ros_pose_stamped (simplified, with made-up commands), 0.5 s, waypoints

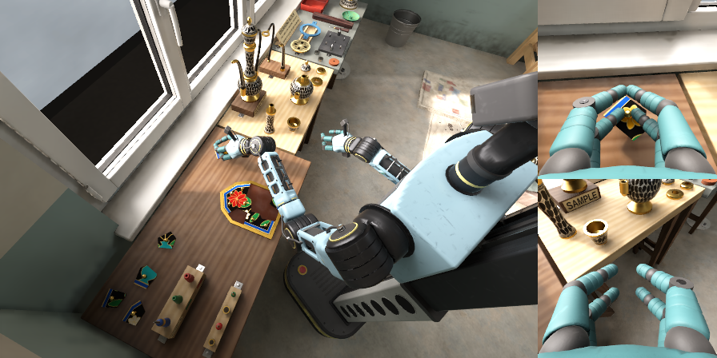R 451 -169 69, 77 -15 -62, -20 -98 -2, 23, tips 19 -20 131, 19 20 131, -19 20 131, -19 -20 131. L 655 216 72, 74 35 -58, 42 -91 0, 0, tips 19 5 131, 19 -7 131, -19 -11 132, -19 13 132. Base. Camera 99 456 869, 37 -34 -87, -60 -80 6
right_pose: {position: {x: 0.4508, y: -0.1686, z: 0.0687}, orientation: {x: 0.894, y: -0.094, z: 0.436, w: 0.037}}
right_gripper: {position: 0.0233}
right_thumb: {thumb_x: 0.0186, thumb_y: -0.0197, thumb_z: 0.1311}
right_index: {index_x: 0.0186, index_y: 0.0199, index_z: 0.1313}
right_middle: {middle_x: -0.0186, middle_y: 0.0199, middle_z: 0.1313}
right_ring: {ring_x: -0.0186, ring_y: -0.0196, ring_z: 0.1306}
left_pose: {position: {x: 0.6546, y: 0.2159, z: 0.0723}, orientation: {x: -0.867, y: -0.193, z: -0.447, w: 0.100}}
left_gripper: {position: 0.0000}
left_thumb: {thumb_x: 0.0186, thumb_y: 0.0054, thumb_z: 0.1308}
left_index: {index_x: 0.0186, index_y: -0.0075, index_z: 0.1307}
left_middle: {middle_x: -0.0186, middle_y: -0.0109, middle_z: 0.1316}
left_ring: {ring_x: -0.0186, ring_y: 0.0130, ring_z: 0.1316}
base: {forward: 0.0000, left: 0.0000, turn_left: 0.000}

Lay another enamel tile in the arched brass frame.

right_pose: {position: {x: 0.4507, y: -0.1683, z: 0.0687}, orientation: {x: 0.894, y: -0.094, z: 0.436, w: 0.037}}
right_gripper: {position: 0.0234}
right_thumb: {thumb_x: 0.0186, thumb_y: -0.0202, thumb_z: 0.1311}
right_index: {index_x: 0.0186, index_y: 0.0192, index_z: 0.1313}
right_middle: {middle_x: -0.0186, middle_y: 0.0201, middle_z: 0.1312}
right_ring: {ring_x: -0.0186, ring_y: -0.0197, ring_z: 0.1305}
left_pose: {position: {x: 0.5966, y: 0.2074, z: 0.0826}, orientation: {x: -0.884, y: 0.096, z: -0.455, w: -0.046}}
left_thumb: {thumb_x: 0.0186, thumb_y: 0.0030, thumb_z: 0.1298}
left_index: {index_x: 0.0186, index_y: -0.0045, index_z: 0.1297}
left_middle: {middle_x: -0.0186, middle_y: -0.0034, middle_z: 0.1288}
left_ring: {ring_x: -0.0186, ring_y: 0.0064, ring_z: 0.1293}
